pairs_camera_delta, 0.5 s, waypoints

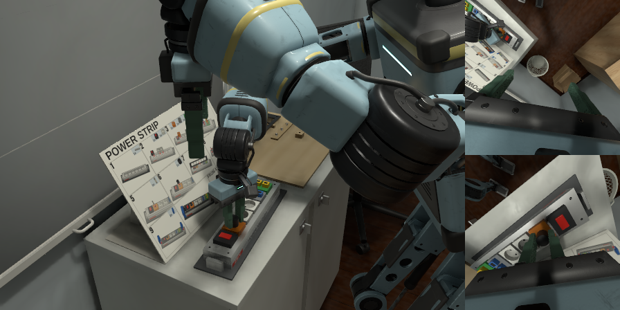R 4 155 1068, 2 86 51, -75 35 -56, 24. L -49 -38 644, 2 86 51, 1 51 -86, 110. Base. Camera 753, -2 -86 -51

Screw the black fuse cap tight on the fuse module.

R: position x=-2 y=+1 z=+1 rotation rx=+1.6 ry=+54.2 rz=+32.0 grip=-24 | L: position x=+0 y=+0 z=+0 rotation rx=-0.2 ry=+0.0 rz=-0.1 | base forward=+1 left=+0 turn_left=+0.0
